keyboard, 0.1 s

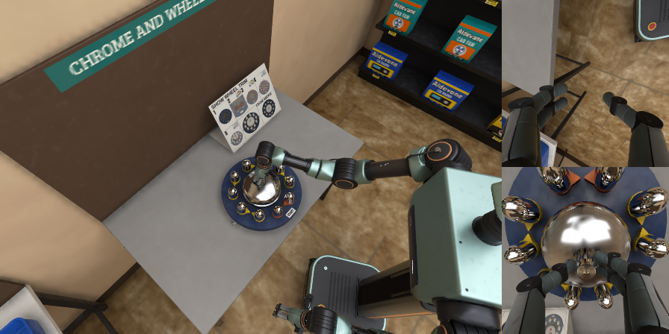R 58 1152 595, 0 100 0, -66 0 -75, 27, tips 0 -23 145, 12 20 146, -12 22 147. L 131 1131 32, -34 94 8, 82 33 -46, 52, tips 0 35 146, 12 -34 146, -12 -34 146. Base. Camera 1292, 0 87 50, 100 0 0

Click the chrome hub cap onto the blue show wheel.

R> z5 thumb 0 -2 -1 index 0 2 -1 middle 0 2 -1
